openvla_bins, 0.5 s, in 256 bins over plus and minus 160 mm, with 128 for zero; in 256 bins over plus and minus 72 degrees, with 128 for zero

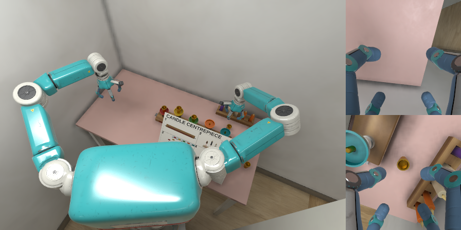R 348 -5 1184, 0 54 84, 70 -60 39, 61, tips 0 -37 123, 37 0 123, 0 37 123, -37 0 123. L -330 -116 1076, 0 53 85, 45 75 -48, 78, tips 0 45 123, 45 0 123, 0 -45 123, -45 0 123. Base. Camera 1177, 0 -54 -84

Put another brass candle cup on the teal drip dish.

135 161 180 128 138 144 124 128 128 128 128 128 128 128 128 128 128 128 128 129 127 128 128 128 128 158 128 128 128 128 128 128 128 128 128 128 128 128 127 128 128
